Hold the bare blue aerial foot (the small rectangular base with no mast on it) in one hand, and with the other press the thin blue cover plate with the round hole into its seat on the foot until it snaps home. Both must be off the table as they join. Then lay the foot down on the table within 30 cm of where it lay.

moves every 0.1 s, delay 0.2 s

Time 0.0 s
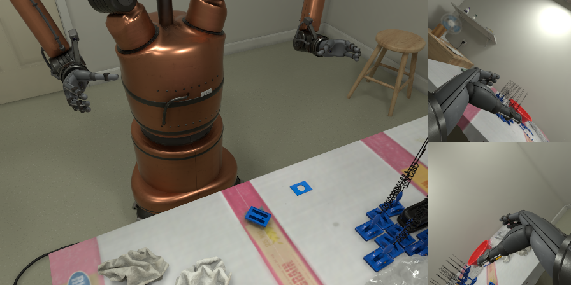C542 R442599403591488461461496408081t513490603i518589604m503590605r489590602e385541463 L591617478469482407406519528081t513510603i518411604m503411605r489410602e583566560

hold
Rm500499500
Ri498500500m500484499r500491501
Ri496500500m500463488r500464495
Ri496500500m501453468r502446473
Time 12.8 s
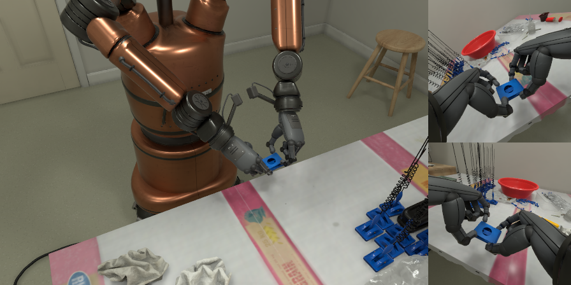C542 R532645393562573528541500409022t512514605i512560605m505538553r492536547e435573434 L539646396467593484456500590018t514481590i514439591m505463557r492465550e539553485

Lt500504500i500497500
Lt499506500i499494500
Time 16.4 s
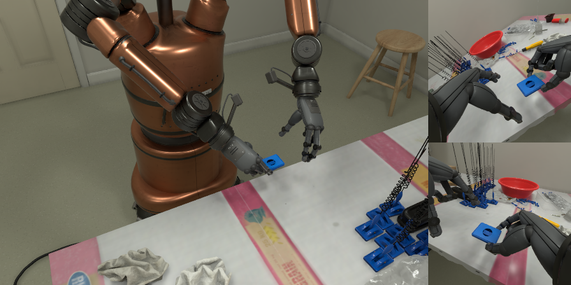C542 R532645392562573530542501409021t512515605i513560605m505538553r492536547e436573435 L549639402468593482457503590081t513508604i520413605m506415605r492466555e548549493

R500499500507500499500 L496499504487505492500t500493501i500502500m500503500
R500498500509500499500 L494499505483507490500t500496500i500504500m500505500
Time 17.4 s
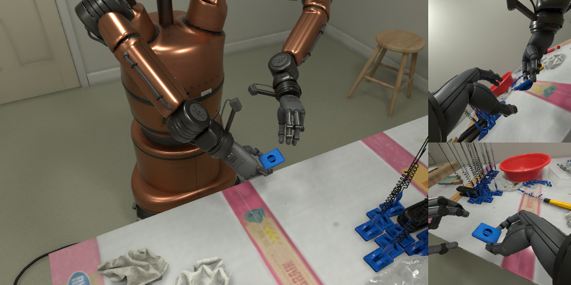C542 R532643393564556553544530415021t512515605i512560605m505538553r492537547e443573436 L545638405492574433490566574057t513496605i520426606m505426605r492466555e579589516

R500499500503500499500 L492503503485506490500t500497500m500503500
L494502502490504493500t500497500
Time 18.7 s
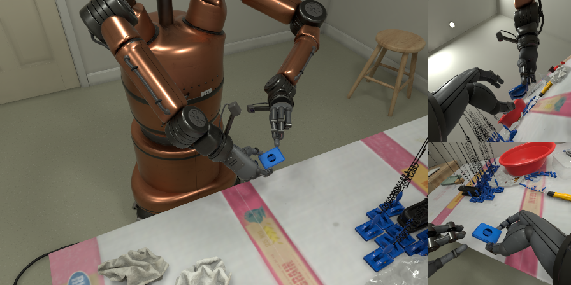C542 R532643393564550558545537419021t512515605i512560605m505538553r492537547e444575436 L540639407494550413513586549044t512489605i520432605m505433605r492466555e578613524

L493505490499500501500t500495499
L493506488498500501500t501484496i500509499m500509498r500500499
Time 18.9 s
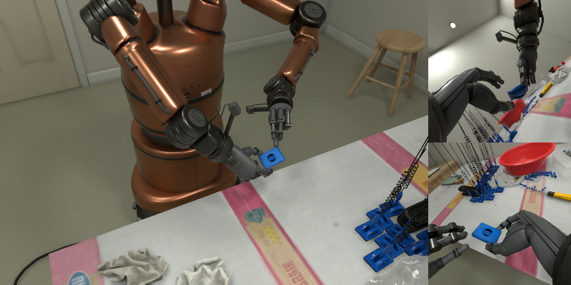C542 R532643393564550558545537419021t512515605i512560605m505538553r492537547e444575436 L540639406494549413513587548032t513481604i519436605m505437605r492466555e577615522

L494506488t500494499i500503500m500503499r500499500
L495505490499501500500t501485496i499509498m500508498r500499498
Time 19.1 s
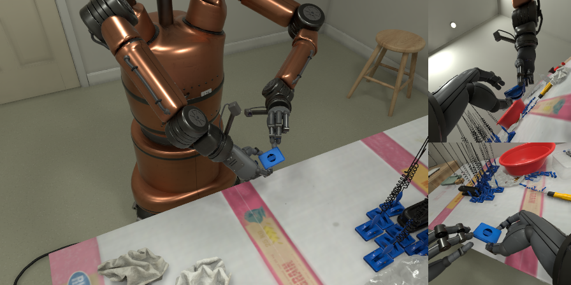C542 R532643393564550558545537419021t512515605i512560605m505538553r492537547e444575436 L538641403494548412512587547030t513480604i520438605m505438605r492467555e575617520

L497504493t499511502i500497500m500496501r500500501
L499503496t499513503
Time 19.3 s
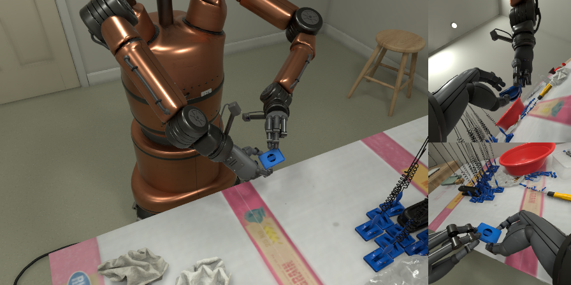C542 R532643393564550558545537419021t512515605i512560605m505538553r492537547e444575436 L537642400493547412512588546016t513471602i520442605m505443604r492466554e574618518

L499501497t499517503i501495501
Lt499513502
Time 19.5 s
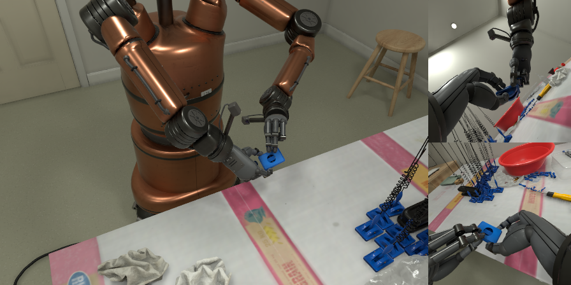C542 R532643392565550558544537418020t513516605i512561605m505538553r492537547e444575436 L536643399493547412512588546017t513472602i519443604m505442604r492466554e573618517

L500500499t499504500
Rt501520495i504477493 Lt500498500
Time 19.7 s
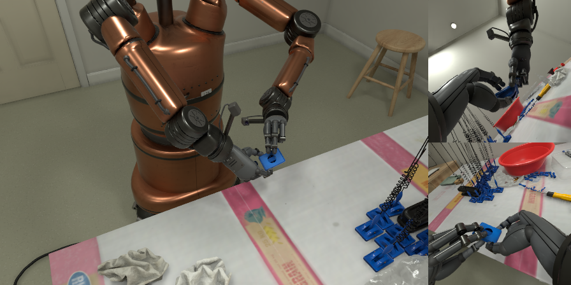C542 R532643393564550558545537419020t513516605i512561605m505538553r492537547e444575436 L536643399493547412512588546031t513483605i520440605m505439605r492466555e573618516

Lt500491499i500504500m500504500
Lt500493500
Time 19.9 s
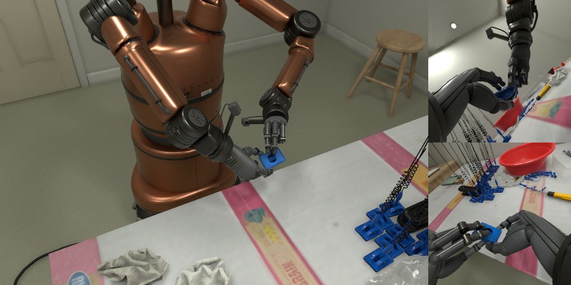C542 R532643393564550558545537419020t513516605i512561605m505538553r492537547e444575436 L536643399493547412512588546034t512486605i520440605m505439605r492466555e573618516

Lt500494500m500504501
Lt500496500i500504500m500504500
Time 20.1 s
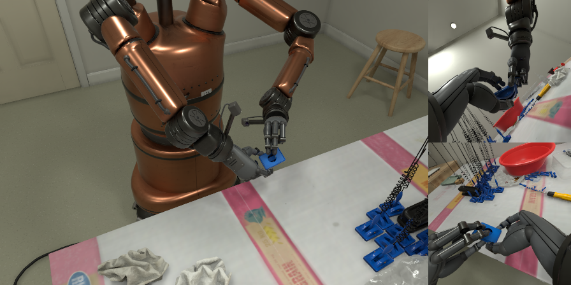C542 R532643393564550558545537419021t512516605i512561605m505538553r492537547e444575436 L536643399493547412512588546030t512483605i520440605m505440605r492466555e573618516

Lt500495500i500504500m500505500
Li500504500m500505500
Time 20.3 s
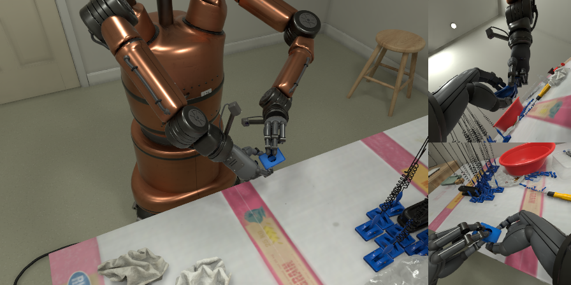C542 R532643393564550558545537419021t512516605i513560605m505538553r492537547e444575436 L536643399493547412512588546022t513478605i520444605m505443605r492466555e573618516

Lt500495500i500504500m500505500
Lt500500499i500504500m500499500
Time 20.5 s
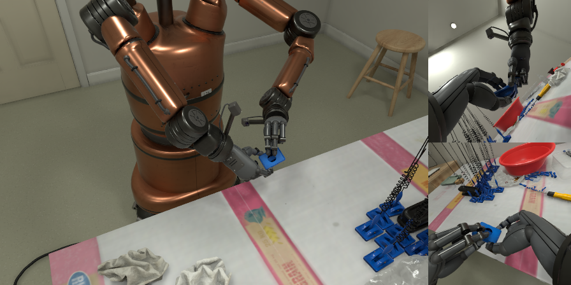C542 R532643393564550558545537419021t512516605i513560605m505538553r492537547e444575436 L536643399493547412512588546017t512476605i520446605m505446605r492466555e573618516

Lt501493498i499502499m500502498
Lt502478492i498508497m499509496r500500498
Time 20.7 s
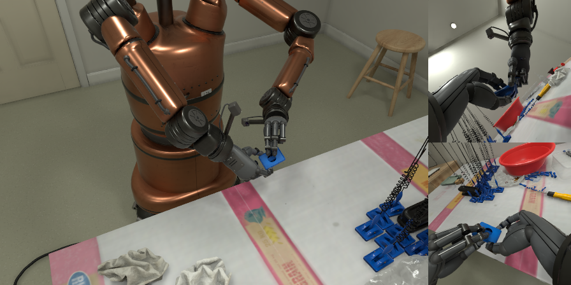C542 R532643393564550558545537419021t512516605i513560605m505538553r492537547e444575436 L536643399493547412512588546016t512476605i520447605m505447606r492466555e573618516

Lt505464482i497516493m499518491
Lt507456471i497522489m499523487r500500497
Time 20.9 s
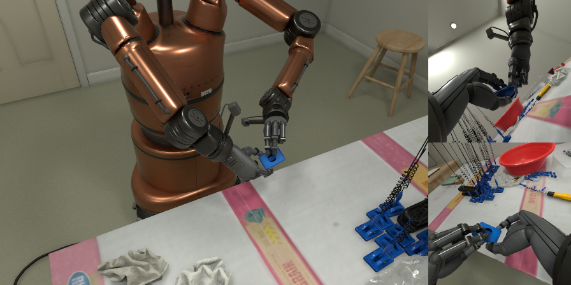C542 R532643393564550558545537419021t512516605i513560605m505538553r492537547e444575436 L536643399493547412512588546015t512475604i520448605m505447605r492466555e573618516

Lt507458472i497522489
Lr500500498
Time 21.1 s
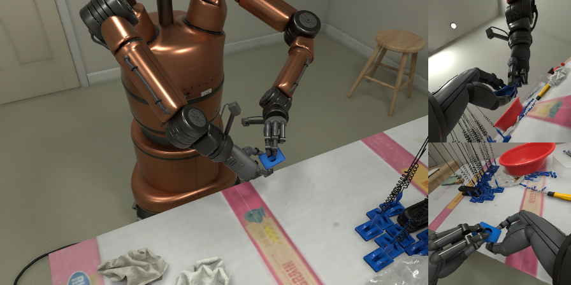C542 R532643393564550558545537419021t512516605i513560605m505538553r492537547e444575436 L536643399493547412512588546012t512472604i519449605m506448605r492466554e573618516

Lr500500498
Lr500500498
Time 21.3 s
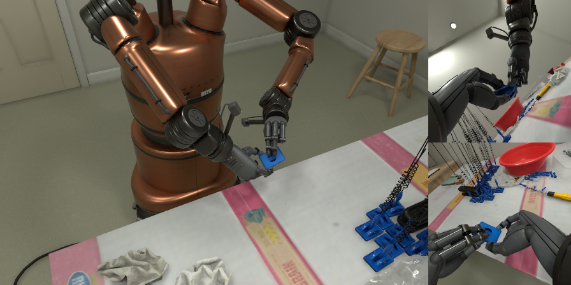C542 R532643393564550558545537419021t513516605i513560605m505538553r492537547e444575436 L536643399493547412512588546011t512472604i519449605m505449605r492466552e573618516

Lr500500498
hold
Lr500499498
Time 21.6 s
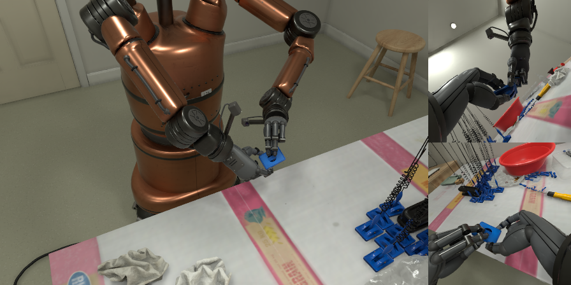C542 R532643393564550558545537419021t513516605i513560605m505538553r492537547e444575436 L536643399493547412512588546011t512472604i519449605m504449605r492466550e573618516

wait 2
L500498500
Lr500499499
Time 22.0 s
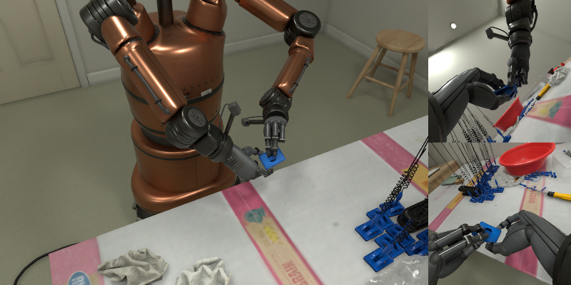C542 R532643393564550558545537419021t513516605i513560605m505538553r492537547e444575436 L536643399493547412512588546011t512472604i519449605m504449605r492465548e573618516

hold
hold
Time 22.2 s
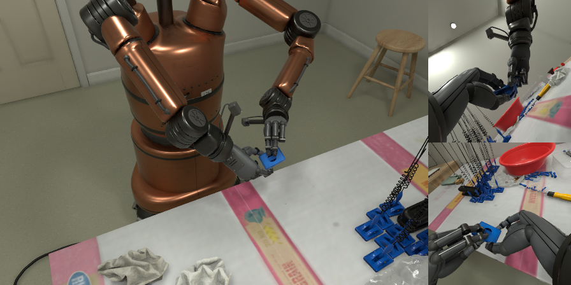C542 R532643393564550558545537419021t513516605i513560605m505538553r492537547e444575436 L536643399493547412512588546011t512472604i519449605m504449605r492464547e573618516

Lt503476490i499512496m500512495
Lt501500500i500501500m500501500r500501501
Lt500502500i500498500m500498500
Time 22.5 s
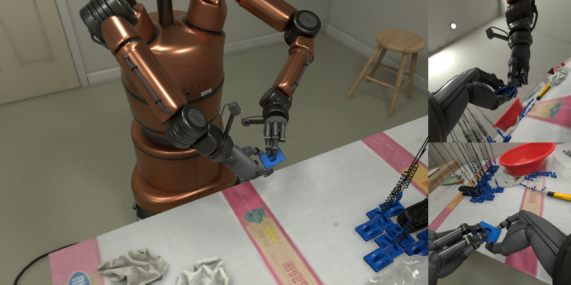C542 R532643393564550558545537419021t513516605i513560605m505538553r492537547e444575436 L536643399493547412512588546011t512472604i519449605m505448605r492464547e573618516

Lt500503500i499496500m500496500
Lt500507499i500491500m500492499r500500502
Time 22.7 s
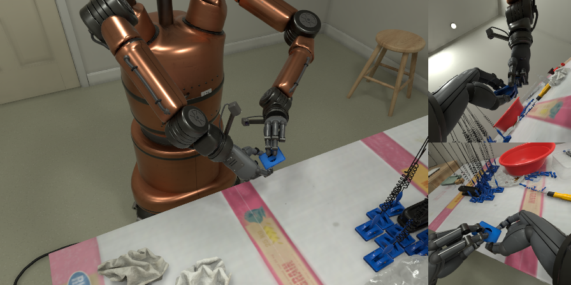C542 R532643393564550558545537419021t513516605i513560605m505538553r492537547e444575436 L536643399493547412512588546015t512475604i519448605m505447605r492465548e573618516

Lt501508500m500492500r500501504
Lt501506500i501496500m500496500r500501505
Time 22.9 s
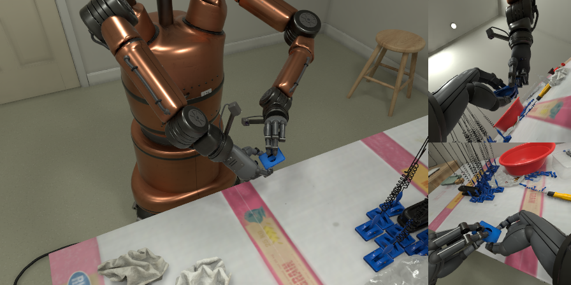C542 R532643393564550558545537419021t513516605i513560605m505538553r492537547e444575436 L536643399493547412512588546018t512476604i519446605m505445605r492465548e573618516

Lt501501500r500501504
L500499502t500502500i500498500m501498500r500500503
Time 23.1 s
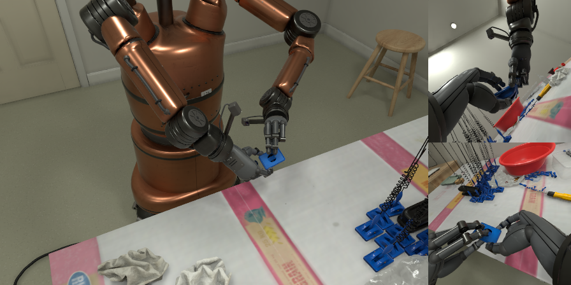C542 R532643393564550558545537419021t512516605i513560605m505538553r492537547e444575436 L536643399493547412512588546030t512482604i519440605m505439605r492466552e573618516

L500498505r500500502
L501495510t500504500i500495500m500496500e504501510
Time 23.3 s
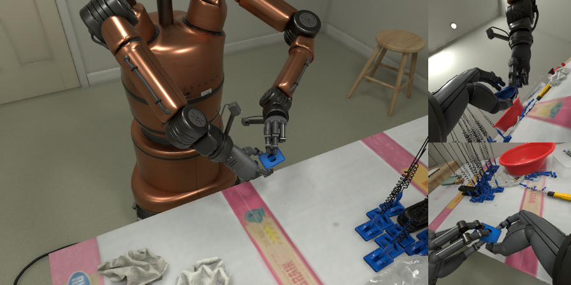C542 R532643393564550558545537419021t512516605i513560605m505538553r492537547e444575436 L536643399493547412512588546030t512482604i520440605m505439605r492466554e573618516

L501492516r500500501
R500500500 L501489522t500505500i500494500m500495500
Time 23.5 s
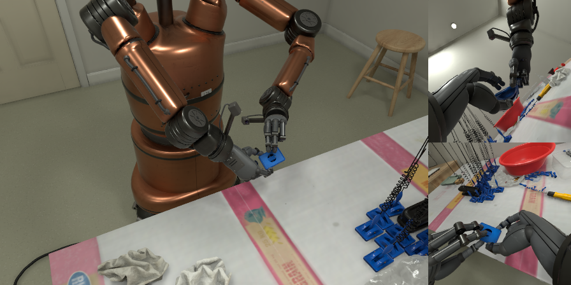C542 R532643393564550558545537419021t512516605i513560605m505538553r492537547e444575436 L537642401493547412512588546034t512484604i520438605m505437605r492466555e574618518

R501502499498500501500 L502487527
R501505498494500501500 L502485531t500506500i500495500m500494500
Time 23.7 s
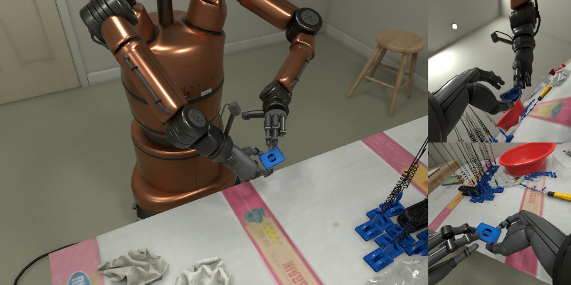C542 R532643393564550558545537419021t512516605i513560605m505538553r492537547e444575436 L537639405493547412512588546039t512486604i520435605m505435605r492466555e576617522

R502507497491500501500 L502484534
R502510496488500502500 L502485534
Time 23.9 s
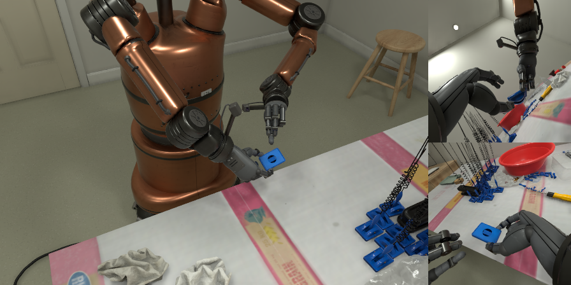C542 R532644392564552557544536418021t512516605i513560605m505538553r492537547e445575436 L537637410493547412512588546043t512488604i520433605m505433605r492466555e578615525

R503512494486500503500 L502486530
R503513494485500503500 L502489523
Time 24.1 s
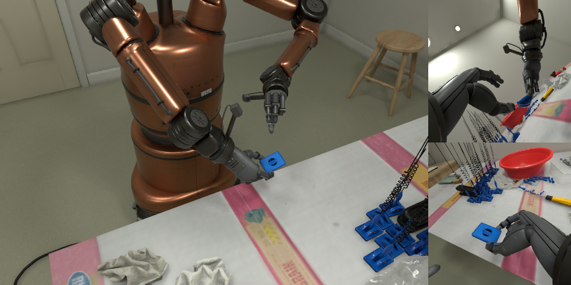C542 R533646391563558551544528415021t512516605i513560605m505538553r492537547e445576436 L538633419493547412512588546049t512492604i520430605m505430605r492466555e582611534

R503514494485500503500 L501493516
R503515494487500502500 L500496509
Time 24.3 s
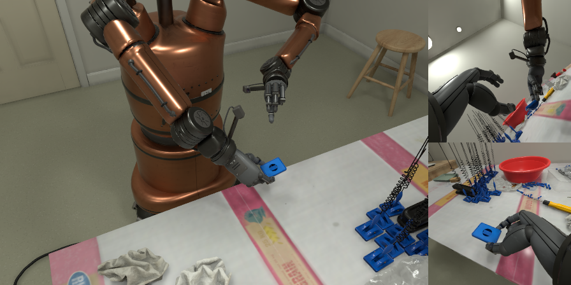C542 R533650390562565545544519412021t512516605i513560605m505538553r492537547e445577436 L538630425493547412512588546050t512492604i520430605m505429605r492466555e583608539

R503517495489500502500 L500498504
R503517495492500501500
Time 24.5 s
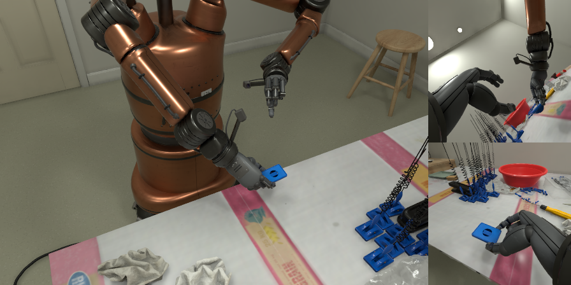C542 R534652388561569539543513411021t512516605i513560605m505538553r492537547e445578435 L538630427493547412512588546050t512492604i520430605m505429605r492466555e584607540

R502516496494500501500
R502513497
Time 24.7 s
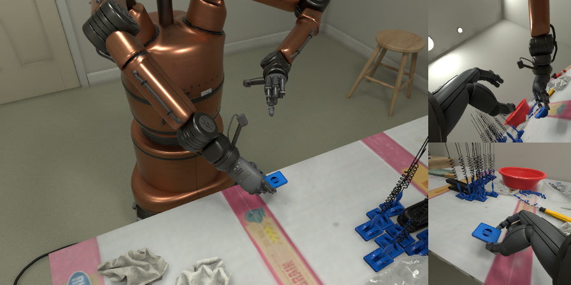C542 R535657387559573533543505410021t512516605i513560605m505538553r492537547e445583435 L539629427493547412512588546050t512492604i520430605m505429605r492466555e584607541

R501509498498500500500t503521495i503478493
R501505499
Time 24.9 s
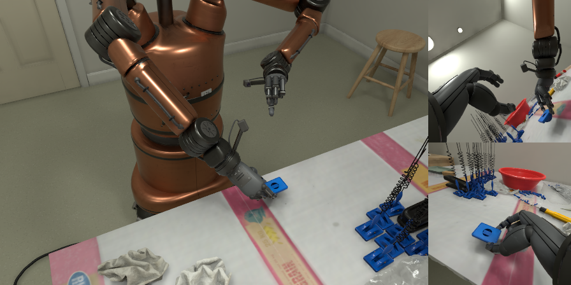C542 R535660386559575531543503410021t512516605i513560605m505538553r492537547e445585435 L539629427493547412512588546050t512492604i520430605m505429605r492466555e584607541

hold
hold
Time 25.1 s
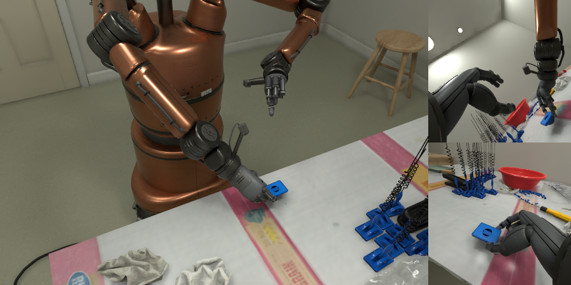C542 R535662386559575530543502410021t513516605i513560605m505538553r492537547e445587435 L539629427493547412512588546050t512492604i520430605m505429605r492466555e584607541

hold
hold
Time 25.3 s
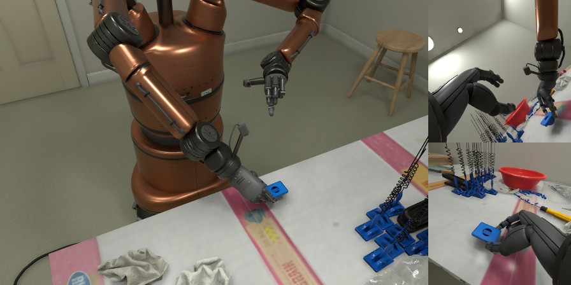C542 R535662386559575530543502410021t513516605i513560605m505538553r492537547e445588435 L539629427493547412512588546050t512492604i520430605m505429605r492466555e584607541

R500501501499500501500
R499503501497501501500
R499504501495502502500
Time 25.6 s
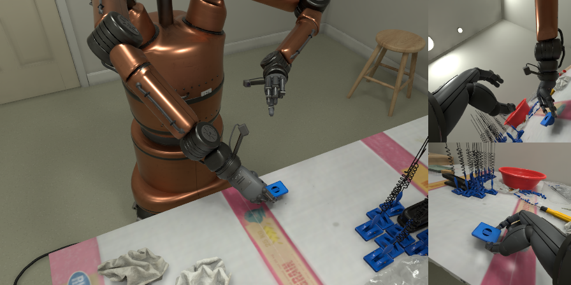C542 R535662386559575530543502410021t513516605i513560605m505538553r492537547e445588435 L539629427493547412512588546050t512492604i520430605m505429605r492466555e584607541

R499506501495502502500
R500506501495501502500
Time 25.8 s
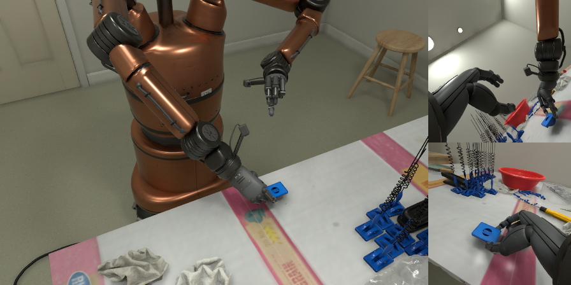C542 R535663386558577526542500409021t513515605i513560605m505538553r492537547e445588435 L539629427493547412512588546050t512492604i520430605m505429605r492466555e584607541

R500506501496501501500
hold
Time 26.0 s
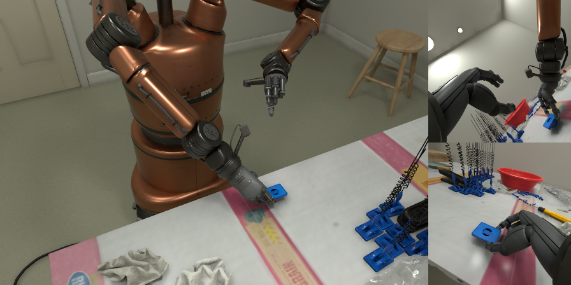C542 R535665386557579523541497409021t513515605i513560605m505538553r492537547e444589435 L539629427493547412512588546050t512492604i520430605m505429605r492466555e584607541

R499501500
hold
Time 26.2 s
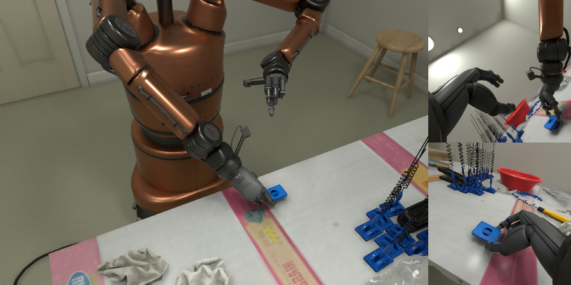C542 R535665386557579521540495409021t514515605i513560605m505538553r492537547e444590435 L539629427493547412512588546050t512492604i520430605m505429605r492466555e584607541

hold
hold
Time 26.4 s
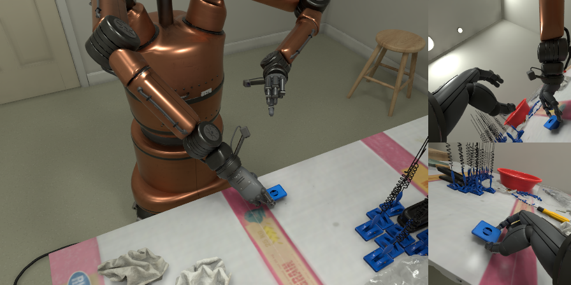C542 R535666386557579521540495409021t514515605i513560605m505538553r492537547e444590434 L539629427493547412512588546050t512492604i520430605m505429605r492466555e584607541

Rt500511498i501489497
Rt499500500i500499500
Rt500498500i500502500
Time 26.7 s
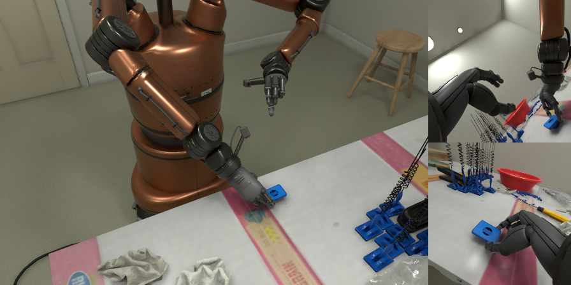C542 R535666386557579521540495409021t514515605i513560605m505538553r492537547e444590434 L539629427493547412512588546050t512492604i520430605m505429605r492466555e584607541

Rt500496500i500504500
Rt500491500i500511500m500499502r500499502
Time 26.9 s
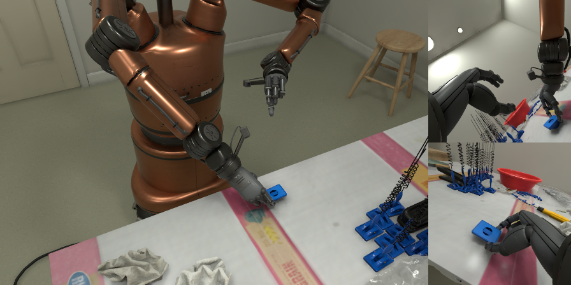C542 R535666386557579521540495409023t513514605i513561605m505538553r492537547e444590434 L539629427493547412512588546050t512492604i520430605m505429605r492466555e584607541

Ri500511500m500499506r500499504
Rt500496500i500506500m500498506r500499504
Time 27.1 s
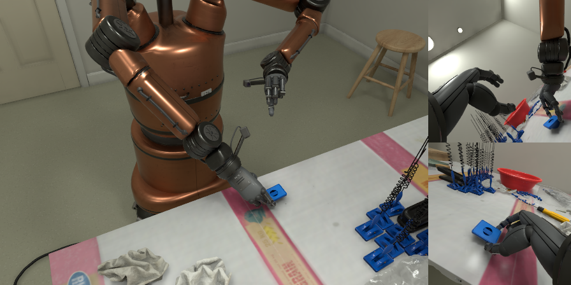C542 R535666386557579521540495409026t513512605i513564605m505538553r492537547e444590435 L539629427493547412512588546050t512492604i520430605m505429605r492466555e584607541

Rm500500506r500499505
R500498500t500499500i500501500m500500504r500499504
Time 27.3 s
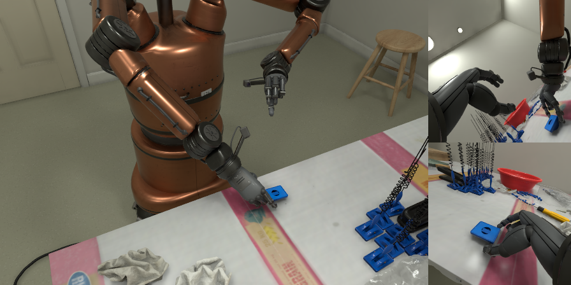C542 R535666386557579521540495409035t513506605i513572606m505536556r492536550e444590435 L539629427493547412512588546050t512492604i520430605m505429605r492466555e584607541

R499496500m500501503r500499504
R497490499t500495500i500505500
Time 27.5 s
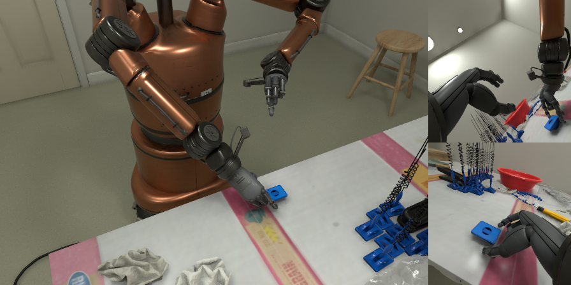C542 R535666386557579521540495409035t513506605i513572606m505536560r492535552e444590435 L539629427493547412512588546050t512492604i520430605m505429605r492466555e584607541

R493483498
R489474496t500494500i500507500
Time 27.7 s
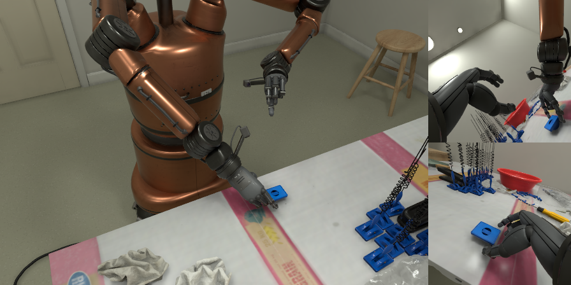C542 R535665386557579521540495409037t513505605i513573606m505536561r492534554e444589434 L539629427493547412512588546050t512492604i520430605m505429605r492466555e584607541

R485465494
R483461493
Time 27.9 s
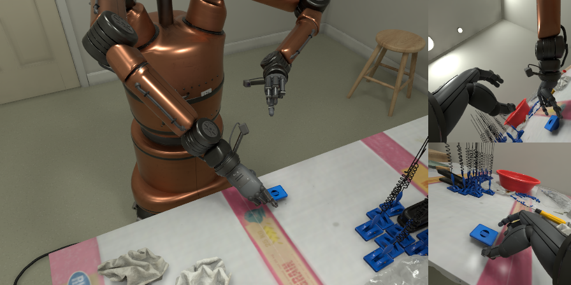C542 R533660385557579521540495409042t513502605i513577606m505537562r492534555e441583434 L539629427493547412512588546050t512492604i520430605m505429605r492466555e584607541

R482462494
R485469495
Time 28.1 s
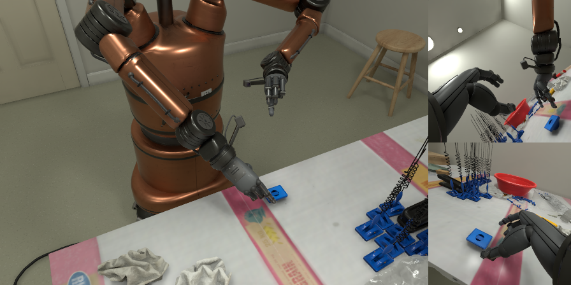C542 R530654384557579521540495409047t513499605i513580606m505537562r492534555e440579434 L539629427493547412512588546050t512492604i520430605m505429605r492466555e584607541

R489479496500500501500
R495487498
